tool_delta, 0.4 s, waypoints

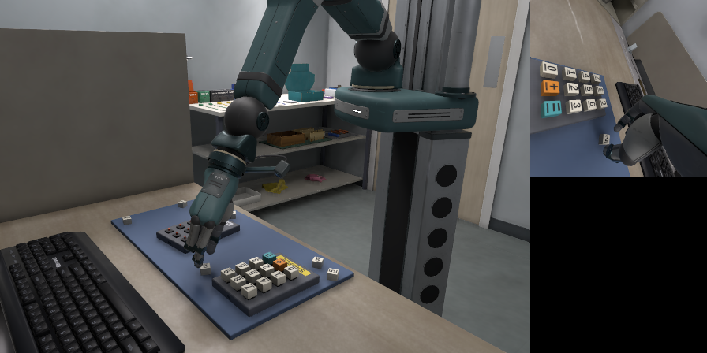R -100 319 587, -21 97 11, -34 3 -94, 15, tips 15 26 124, 16 68 126, 7 44 74. Camera 365, 0 30 95, 100 0 0

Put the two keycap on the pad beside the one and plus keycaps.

R504501504500475464500t500500500i500501500m500500500
